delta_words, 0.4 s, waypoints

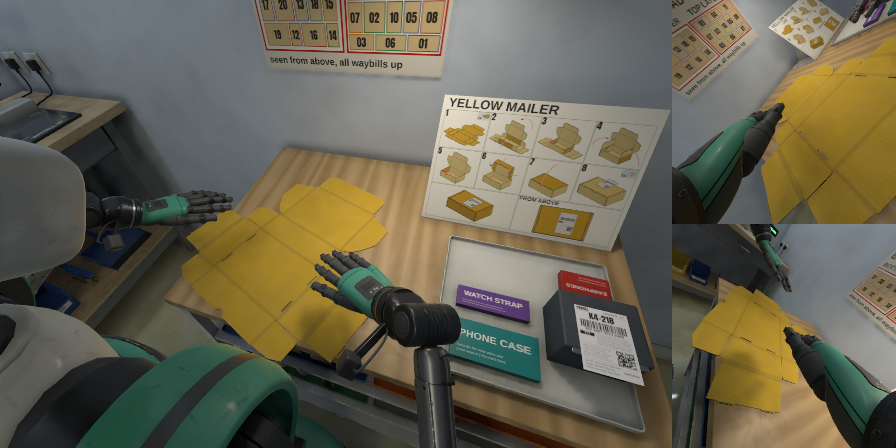R -21 529 276, -13 97 20, -56 -24 80, 28, tips 55 104 74, 26 140 101, 5 153 102, -17 145 98, -40 121 88. L -380 529 487, 19 97 15, -80 24 -55, 28, tips 56 -104 74, 26 -140 101, 4 -153 102, -17 -145 97, -40 -122 85. Base. Camera 1392, -7 73 68, 100 9 0

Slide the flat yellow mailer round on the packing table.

R left 22 down 85 near 8 ccw 1 close 1t500500500i501503497r500500500l499502497 L left 13 down 85 near 7 ccw 1 close 1t500500500i501497496m500500500r500500500l500500500 B500500500
